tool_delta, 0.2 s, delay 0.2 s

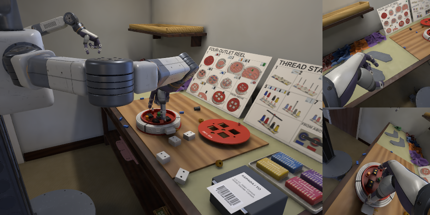R -18 339 763, -18 98 -9, -46 0 89, 72, tips 15 -12 123, 15 106 123, 6 44 74, -10 40 66, -21 39 60. L -403 195 1304, 11 93 -36, -95 -2 -32, 27, tips 15 -14 124, 21 -77 125, 6 -34 76, -9 -32 67, -20 -34 61. Base. Camera 1225, 0 39 92, 100 0 0

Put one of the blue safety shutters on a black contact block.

R484504492496498525471t500518498i501474485m500500500r500500500l500500500 L500500500500500500499t500500500i500500500m500500500r500500501l501500501 B500500500
